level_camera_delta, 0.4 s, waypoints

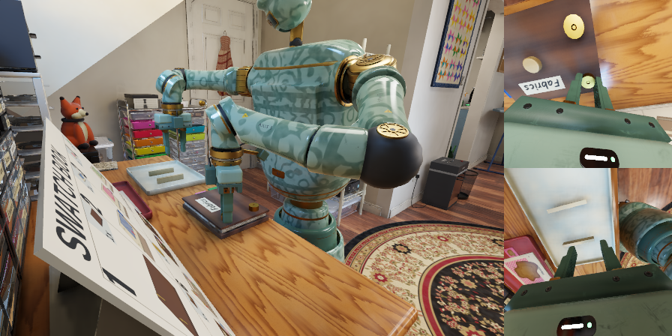R -258 208 840, 0 100 0, 79 0 62, 44. L -51 271 505, -1 100 0, 24 0 -97, 22. Base. Camera 317, 1 31 95, 100 -2 0

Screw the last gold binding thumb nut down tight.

R500500500 L500503499499544500478 B500500500
